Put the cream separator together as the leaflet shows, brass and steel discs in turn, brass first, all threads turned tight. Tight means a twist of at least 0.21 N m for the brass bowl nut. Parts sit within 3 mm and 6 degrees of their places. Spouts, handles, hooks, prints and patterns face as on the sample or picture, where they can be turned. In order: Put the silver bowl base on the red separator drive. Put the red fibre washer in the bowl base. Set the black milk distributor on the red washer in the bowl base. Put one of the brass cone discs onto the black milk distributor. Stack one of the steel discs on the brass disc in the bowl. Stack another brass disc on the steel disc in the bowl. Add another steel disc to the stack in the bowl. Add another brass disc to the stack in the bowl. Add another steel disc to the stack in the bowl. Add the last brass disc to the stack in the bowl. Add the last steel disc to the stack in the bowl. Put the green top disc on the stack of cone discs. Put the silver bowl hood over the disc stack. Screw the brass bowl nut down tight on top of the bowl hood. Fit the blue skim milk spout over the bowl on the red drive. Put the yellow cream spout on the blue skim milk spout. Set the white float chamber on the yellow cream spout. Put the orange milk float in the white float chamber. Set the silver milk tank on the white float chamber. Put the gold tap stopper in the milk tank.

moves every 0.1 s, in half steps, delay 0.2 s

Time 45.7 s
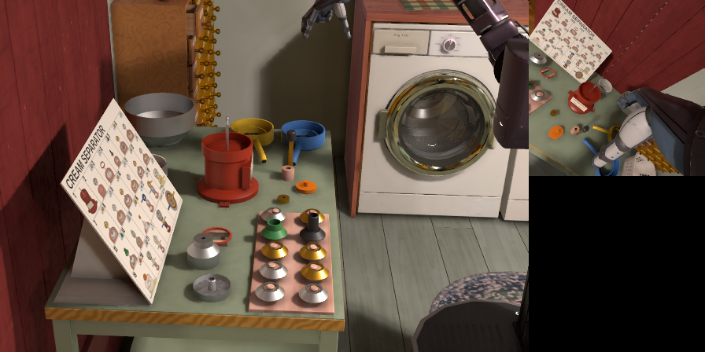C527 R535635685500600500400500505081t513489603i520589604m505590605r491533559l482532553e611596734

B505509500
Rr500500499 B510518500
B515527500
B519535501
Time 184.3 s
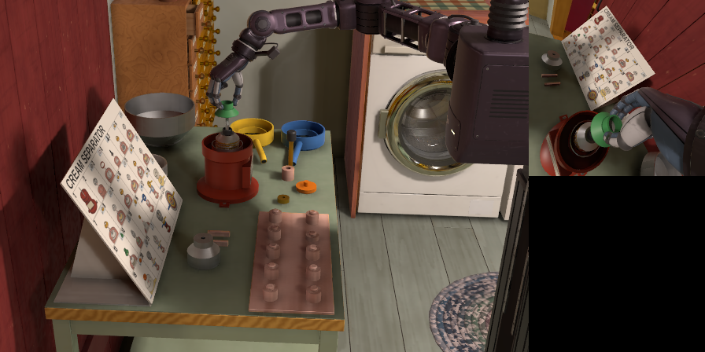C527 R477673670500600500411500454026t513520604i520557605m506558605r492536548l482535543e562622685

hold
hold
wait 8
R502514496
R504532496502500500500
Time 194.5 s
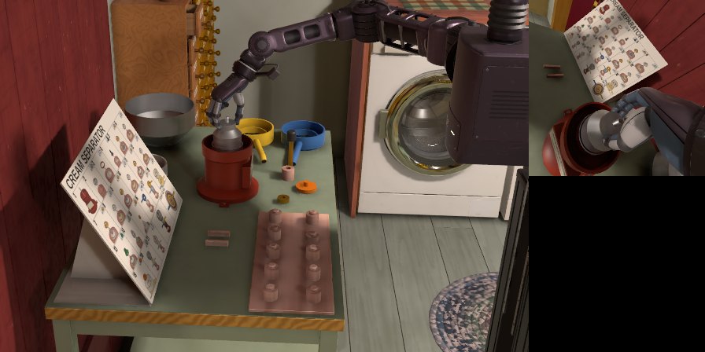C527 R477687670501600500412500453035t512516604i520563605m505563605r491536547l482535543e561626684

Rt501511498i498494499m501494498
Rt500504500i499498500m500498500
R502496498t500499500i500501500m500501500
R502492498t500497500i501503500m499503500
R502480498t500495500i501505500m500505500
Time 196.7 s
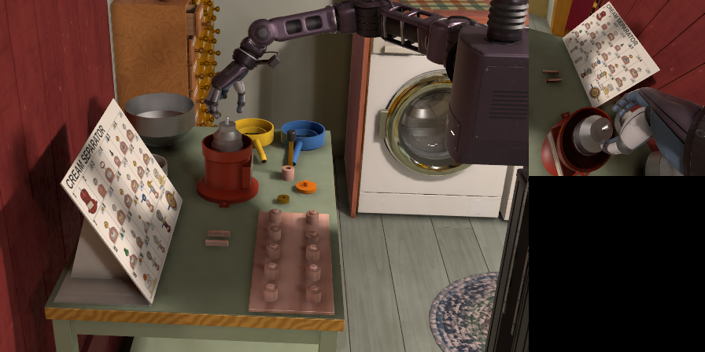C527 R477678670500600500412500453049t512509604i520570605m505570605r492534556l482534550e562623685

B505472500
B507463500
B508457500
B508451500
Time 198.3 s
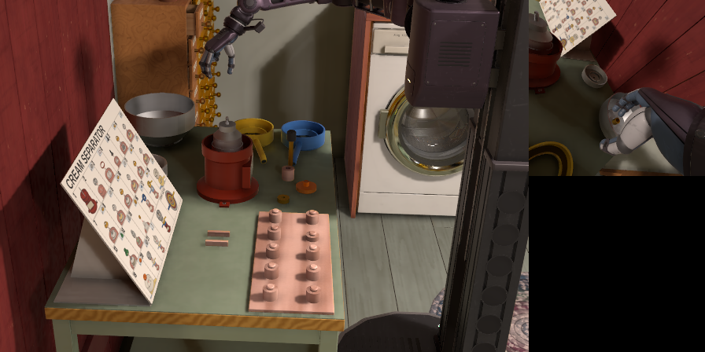C527 R468678742500600500412500453049t512509604i520570605m505570605r492534556l482533550e553623756

hold
hold
hold
hold
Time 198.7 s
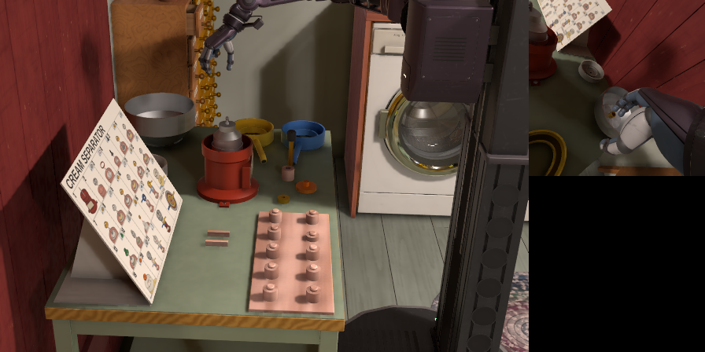C527 R468678748500600500412500453049t512509604i520570605m505570605r492534556l482533550e552623763

hold
hold
hold
hold
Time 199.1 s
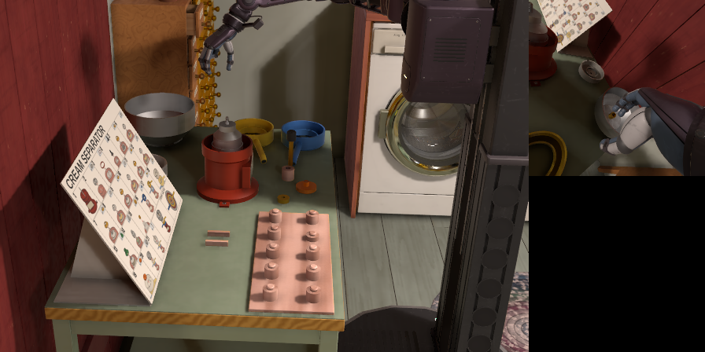C527 R468678747500600500412500453049t512509604i520570605m505570605r492534556l482533550e552623762

hold
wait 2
R512502479500496500500t501503500i500499500m500499500
R524506456500492500500t501508500i500497500m500496500r500500499l501500499
R540512433500486500500t500502500i500499500m500499500r500501500l501500500
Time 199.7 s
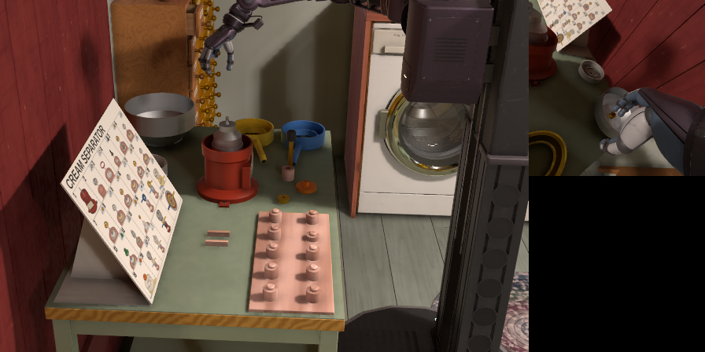C527 R468678747500600500412500453049t512509604i520570605m505570605r492534556l482533550e552623762

R549514416500482500500t500507499i500496499m500496499r500500499l500500499
R554516406500482500500t500502500i500498500m500499500r500500501l500500501
R554518404500482500500t500508499i500496499m500496499r500500499l500500499
R555520402498480500500t500497500i500499500m500500501r500500501l500500501e502498502
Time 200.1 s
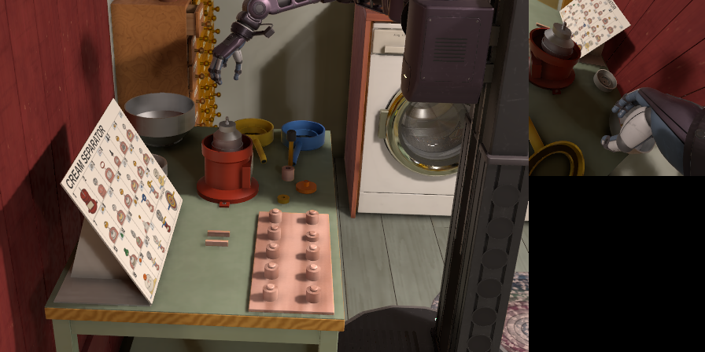C527 R476681733500600500417500444039t513515604i520567605m505566605r492534555l482533549e556623764

R555522402498480500500e496498498
R554522404500480500500i500501501e487500493
R552526404500480500500
R550530406500480500500
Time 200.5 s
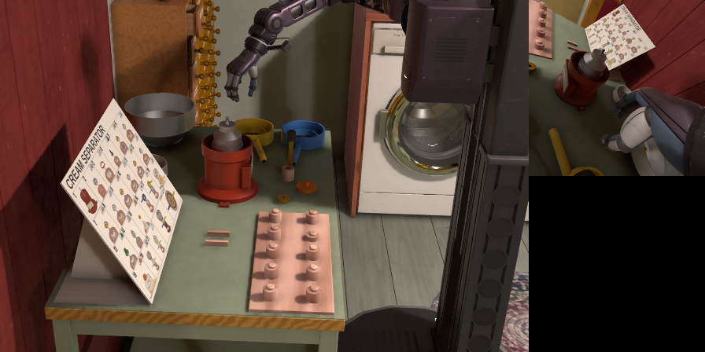C527 R487686713500600500426500433039t513514604i520565605m505566606r492534556l482533550e557623765

R550532406498480500500
R548534408498482498500
R546538408500482500500
R544544407500480500500
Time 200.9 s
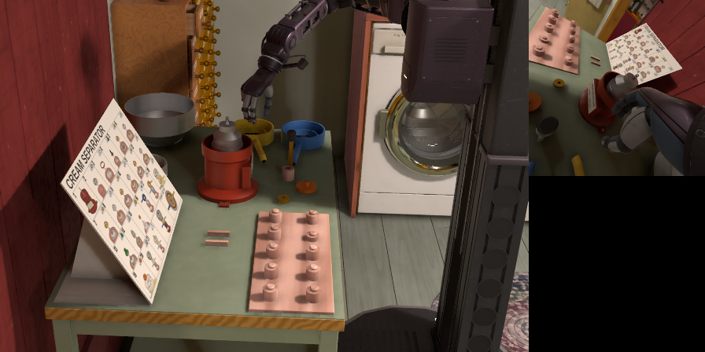C527 R497692693500600500436500423040t513513604i520566606m505566606r492534556l482533550e551626762

R540548407500480500500
R536554411500482500500
R534560413500482500500
R529564416500482500500e461552438
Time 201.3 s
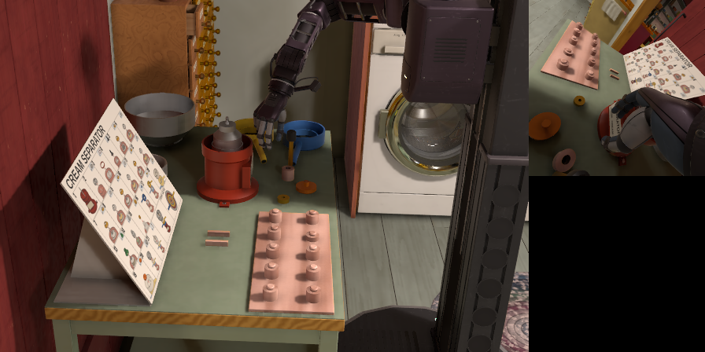C527 R506702674500600500447500415040t513513604i520566606m505566606r492534556l482533550e542633754

R525564424500482500500
R517554441500486500500
R512540459498490502500
R506520478498494502500
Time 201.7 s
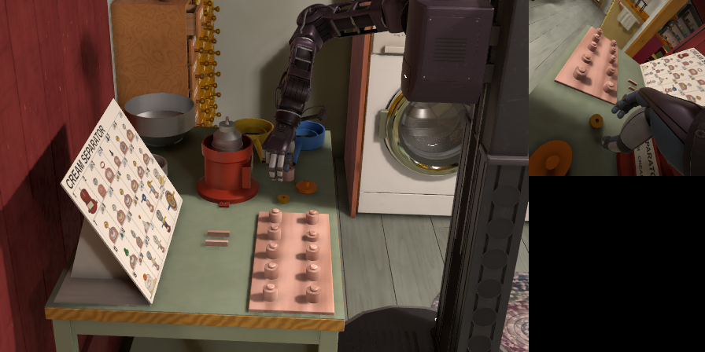C527 R511715658501600501459501409040t513513604i520566606m505566606r492534556l482533550e534645741

hold
hold
R500500498
hold
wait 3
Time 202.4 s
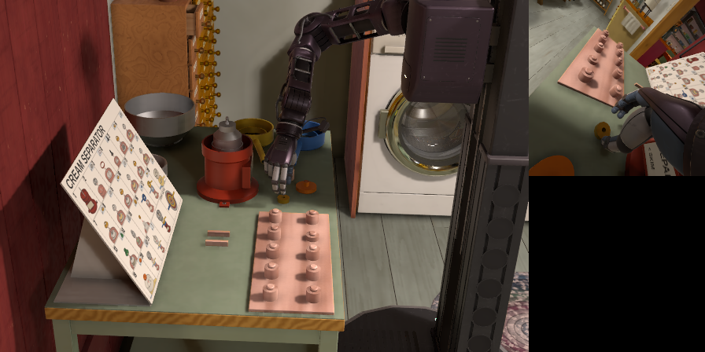C527 R512719654500600500462500408040t513513604i520566606m505566606r492534556l482533550e532649736

hold
hold
hold
R500500500
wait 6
R502516498
R502534498
R500540500
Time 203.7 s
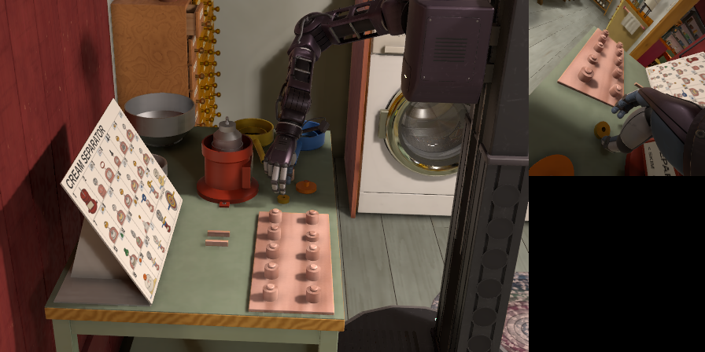C527 R512719654500600500462499408040t513513604i520566606m505566606r492534556l482533550e532649736

R500538500
R500522498
hold
R500500498
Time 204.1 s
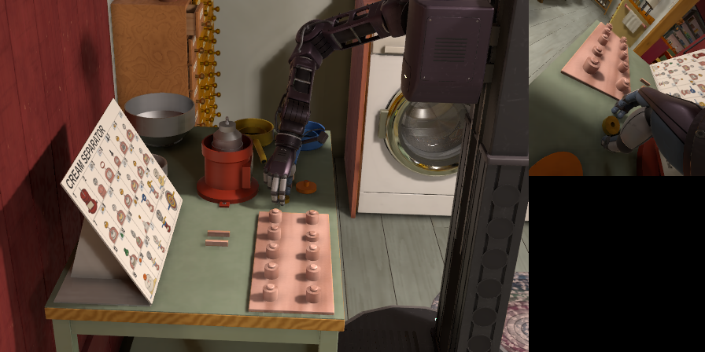C527 R512727654500600500462500408040t513513604i520566606m505566606r492534556l482533550e533653735

hold
Rt500506501i500493500m500493500
Rt500512501i500487500m500487500
Rt500512500i500487499m500487499
Rt500511499i500493499m500494499
Rt500506498i499497499r500500499
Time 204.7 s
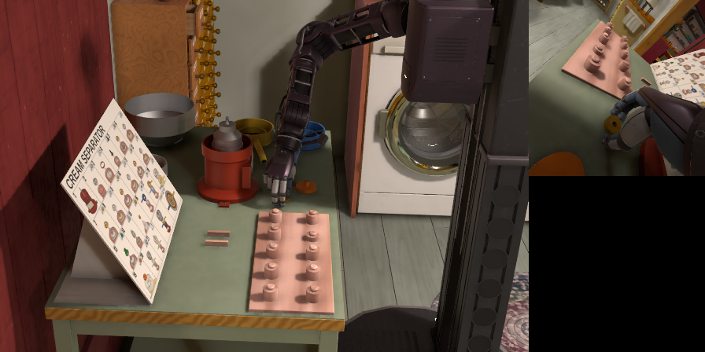C527 R512728654500600500462500408029t513518605i520559606m505559606r492534556l482533550e533654734

Rt501514496i499494498m500494497r500500498l500500498
Rt502521493i498490497m500490495r500500497l501500498
Rt502522492i498489496m500489495
R500496498t502522493m500488496r500500498l501501498
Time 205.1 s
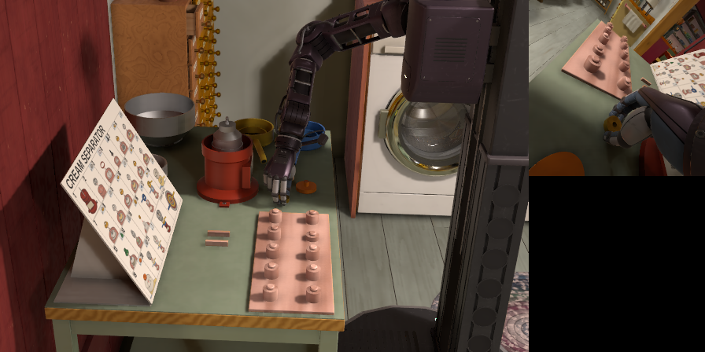C527 R512728654500600500462500408022t513521605i520555606m505556606r492534555l482533550e533654734

R500476498500496500500i498489497r500500498
R498452500500490500500r500500498l500500498
R490426505502480500500
R481408510502472500500m499489495r500500498l500500498e462382501
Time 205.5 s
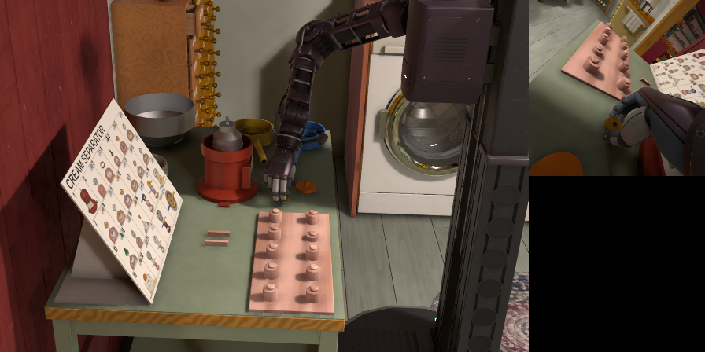C527 R512726654500600499463499407021t513522605i520555605m505556606r492534552l483533547e533653735

R468402519500468498500e466366495
R456404524500468500500e488402505
R447406528500468500500r500501498l500501498e506450519
R447410532500468500500
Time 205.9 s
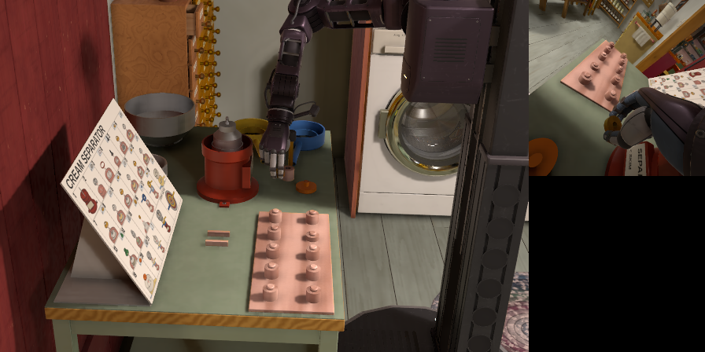C527 R508709657500600500480500402021t513521605i520554606m505555605r492533550l482533545e526632735

R441414535500468500500
R435420533500466500500
R429428530500466498500r500501499l500501499
R426438526500468500500
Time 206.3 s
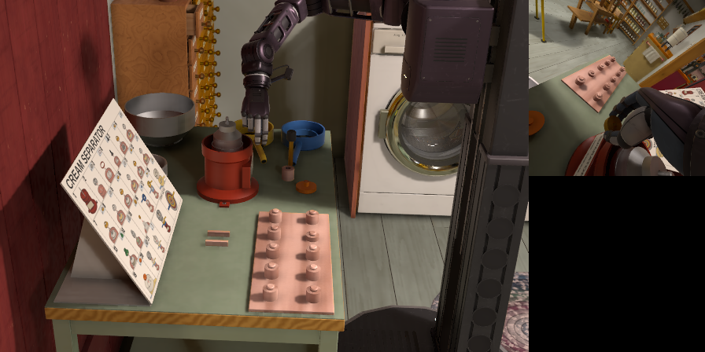C527 R496690664499600500503500400021t513521605i520554606m505555605r492534548l482534543e528625739

R434460516500474500500e474486452
R449478508500482500500e474486452
R474490502t501522493r499501499e486492471
R492496499502498502500e495500492
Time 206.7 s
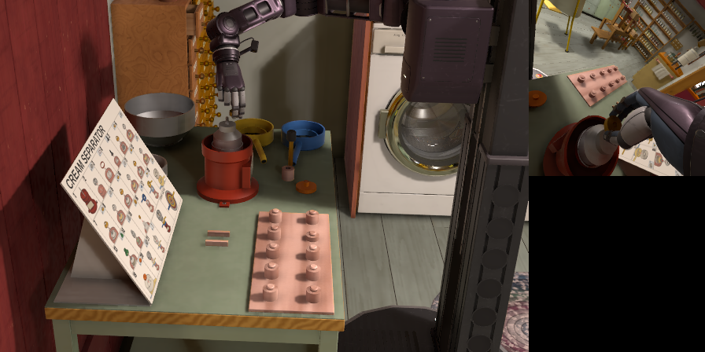C527 R481677670501600499525499403021t513521605i520554606m505555605r492535547l482535542e524624731

hold
hold
hold
hold
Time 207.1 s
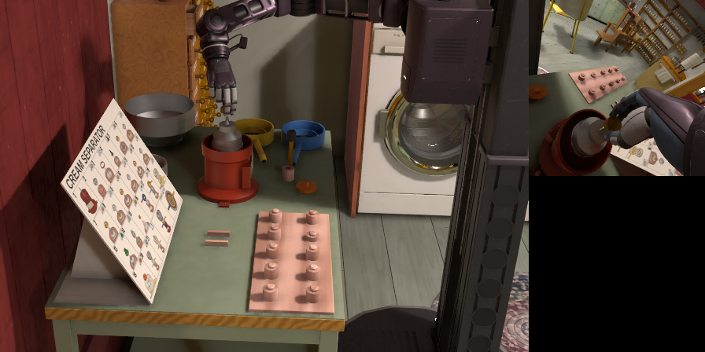C527 R477676670500600499528499404021t513521605i520554606m505555605r491536547l482535542e522623728

hold
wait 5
R504510498
R504520500
R504526500
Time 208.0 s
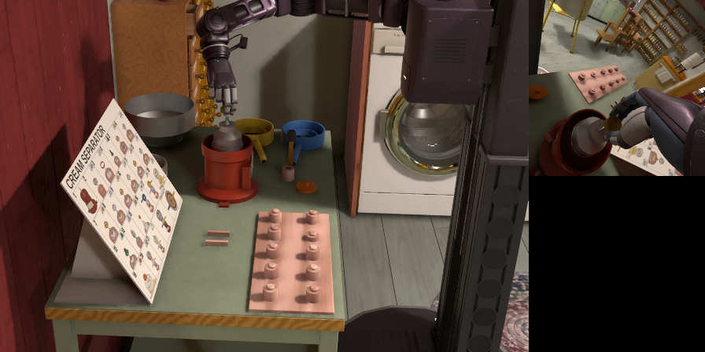C527 R477676670500600500528500404021t513521605i520554606m505555605r491536547l482535542e522623728

R502526500
R502516498
hold
hold
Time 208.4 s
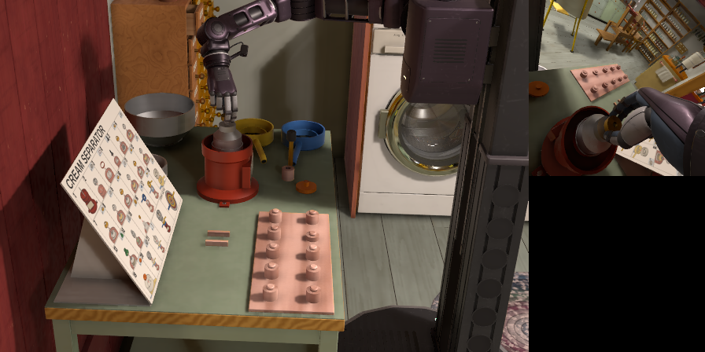C527 R478682670500600499528500404021t512522604i520554606m505556605r491536547l482535542e522626728

R502500498500532500500
R502500498500564500500e522478548
R502500500502584500500
R502500500502594500500
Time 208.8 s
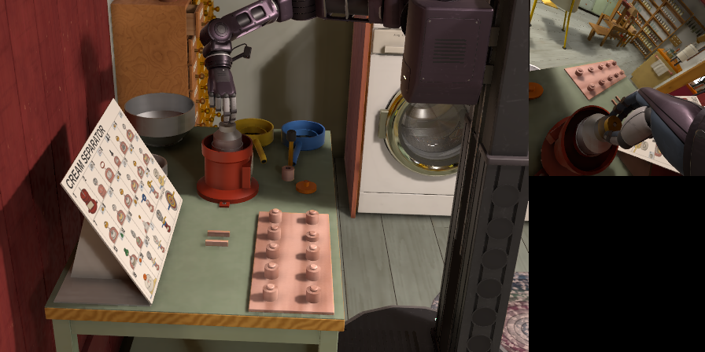C527 R478682670500600500514500401021t512522605i520554605m505556605r491536547l482535542e523626730

R502500500500584500500e515432517
R502500500498568502500
R502500500500556502500
R502500500500550500500
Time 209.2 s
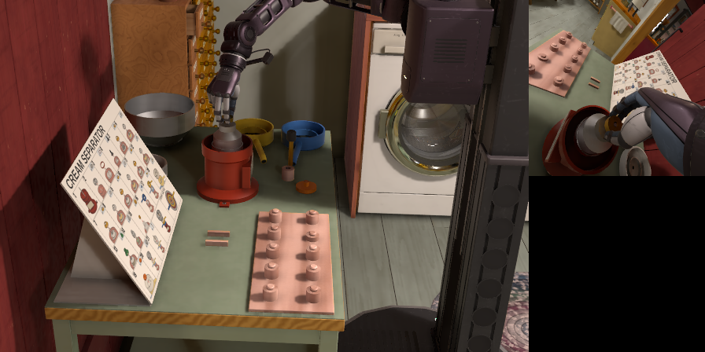C527 R478682670500600500455500411021t511522604i520555606m505557605r491536547l482535542e527615737

R504500500500552498500e499472486
R504502500502564498500e501530514
R502500502502578500500e496560518
R502500502500588502500t505520493m500486495
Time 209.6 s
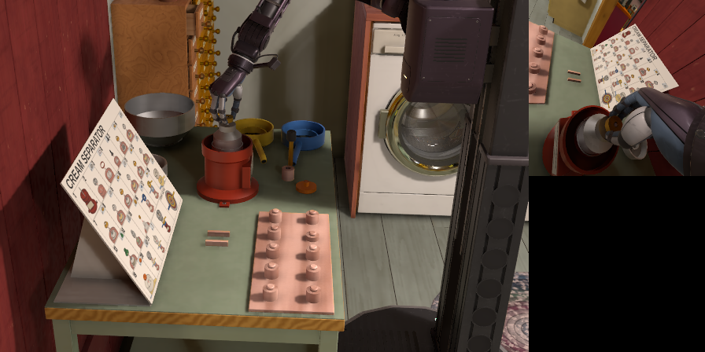C527 R478682670500600500425500434021t510523604i520555606m505557606r491536547l482535542e527603733

R502500502500600502500
R502498500502590500500e474516454
R502498500502552500500t503519494i498487496
hold
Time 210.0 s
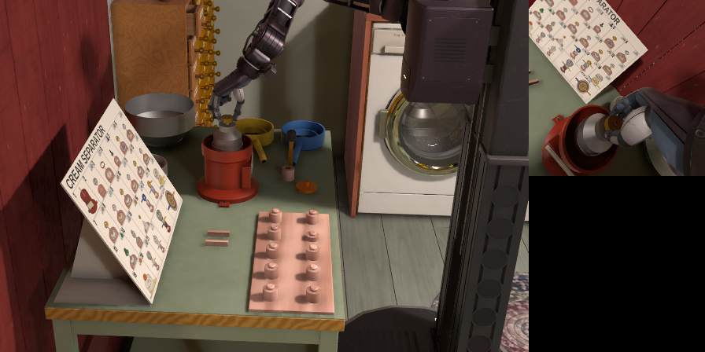C527 R477682670499600499400499492021t513523604i520556606m505557606r491536547l482535542e525613733

hold
hold
R501498492502498500500t500511497i499493498m500493498
R499498486502496500500t500501500i500499500m500499500
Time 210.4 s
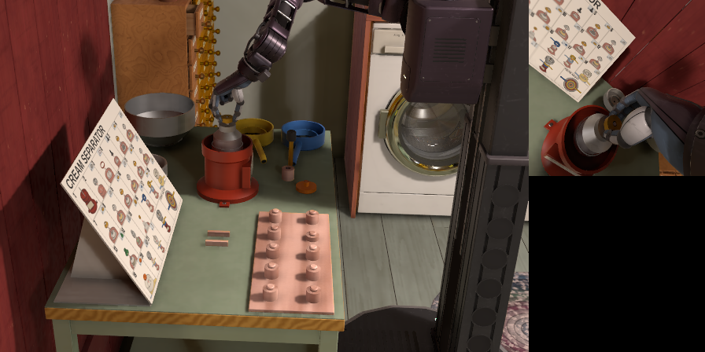C527 R477682670499600499400499506021t514523604i520555606m505556606r491536547l482535542e523613729

R513496485500494498500t500499500i500503500m500502500
R527498492500494498500t501497500i500505500m500504500
R526500522500494500500t500494500i500508500m500504499r500500501l500500501e515496531
R516500548500492500500t500495500i499506499r500499503l500499503e524490544
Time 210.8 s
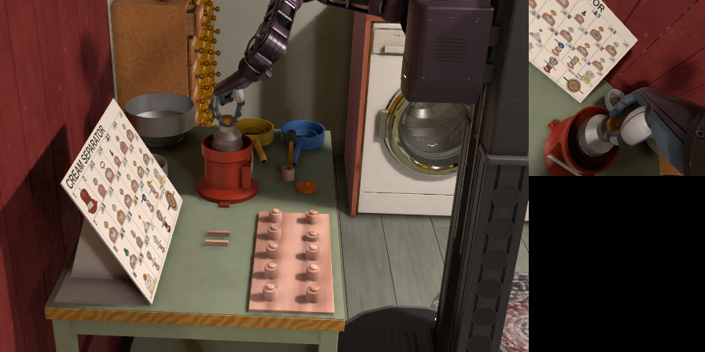C527 R478682669500600500400500503026t513522605i521557606m505562607r491536547l482535542e523613728

R494500544502494498500i498501499m500495498r500498506l501498505e519496536
R473500516502494498500t500499500i497493499m501496499r500500504l500499503e502504504
R462500473500494500500i499494500r500500502l501498503e484502471
R467500441500494500500m500499500r500500502l501499502
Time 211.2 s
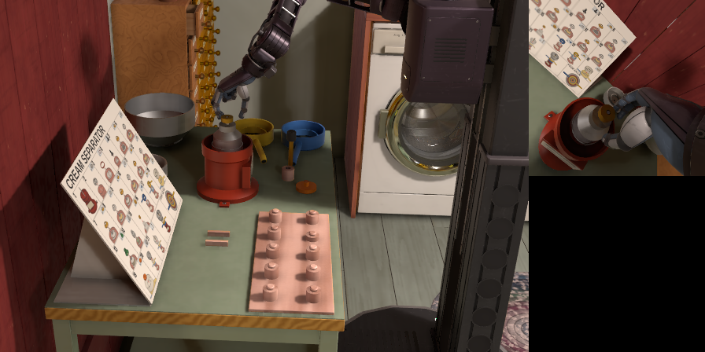C527 R479682675500600500400500498036t513516605i520566605m505563605r491534551l482534546e526612734

R493498439500494500500l501499502
R516498453500494502500t504507500r500500502
R533500491500494502500t503509499l500500501
R542500528500494500500t501503500r500500501
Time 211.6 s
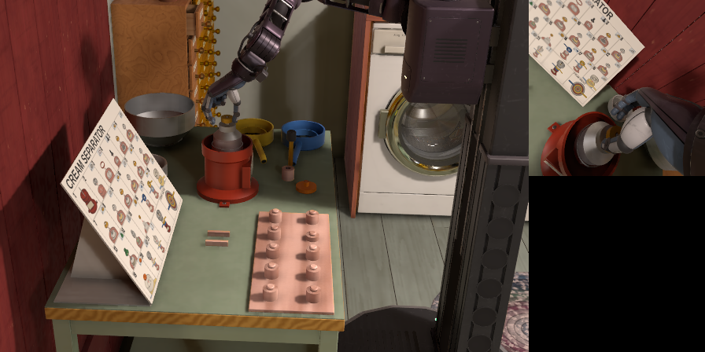C527 R475682666500600500400500494037t512513605i519562605m505562605r491534553l482532549e522613727

R529498557500494500500
R509498561500494500500t500499500r500499501l500500501e530492553
R486500543502494498500m499492499
R471500510502494498500i499491499
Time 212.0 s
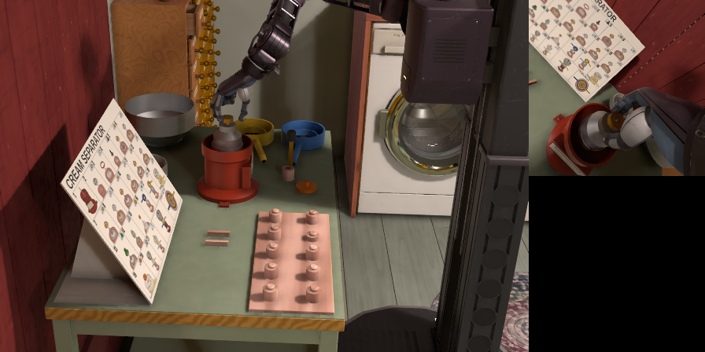C527 R480682671499600500401499489038t513518605i521568606m506567606r491534555l482532549e525613733

R467500467500494500500m500499500
R475500438500494500500i500499500m500501500
R499500438500494500500
R520498454500494502500
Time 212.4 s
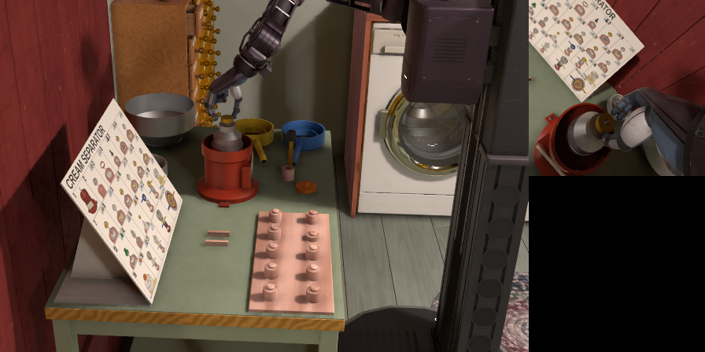C527 R475682672500600500401500484034t511515604i520561605m505561605r491534555l482532550e526612733

R533500493500494502500t504509500
R537500533500494500500t501503500e521492540
R523498558500494500500e529492555
R503498562500494500500t499499500e530494551
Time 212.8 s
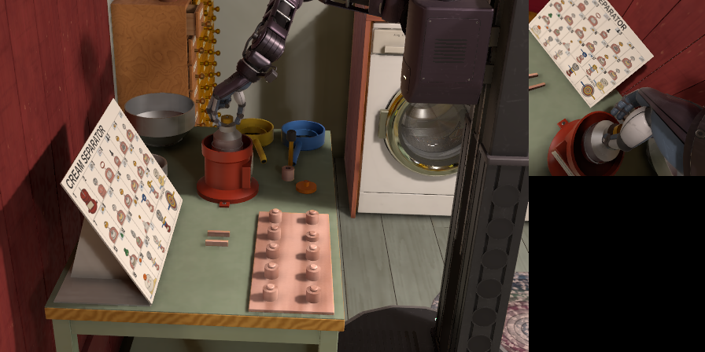C527 R479682666500600500402500480032t513517604i520562605m505562605r491534555l482532550e523613729

R482500541500494500500m499492498e516496525
R469500507500494500500i498492499m500496499
R471500463502494500500i499493499m500499500
R482500434502494500500i500499500
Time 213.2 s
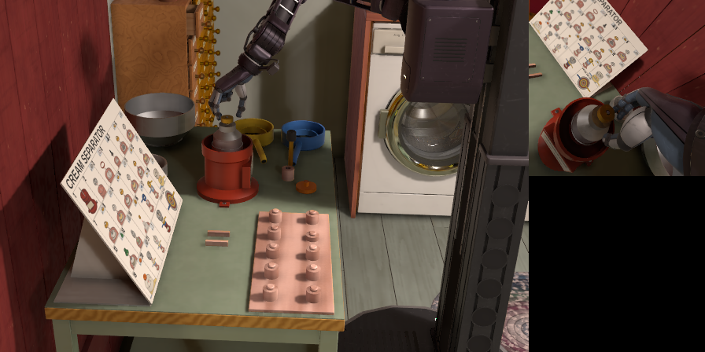C527 R478682676499600499403499475033t513517604i520564606m505562605r491534555l482532550e528612738

R505500436500494500500m500501500
R526498456498494500500t506506500
R534500497500494500500t505509500i500501500
R533500537500494500500t502503500e523490540
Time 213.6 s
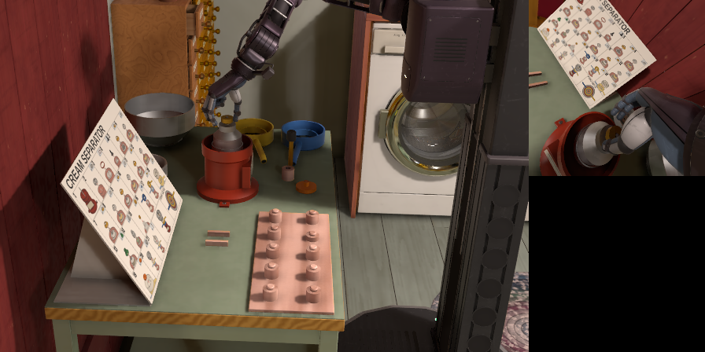C527 R476682665500600500404500471037t511512605i520561605m505562605r491534555l482532550e524612730

R517498562500494500500t500501500
R495498562500494500500
R477502538500494500500t499499500m499492499
R468500503500494500500i498491500
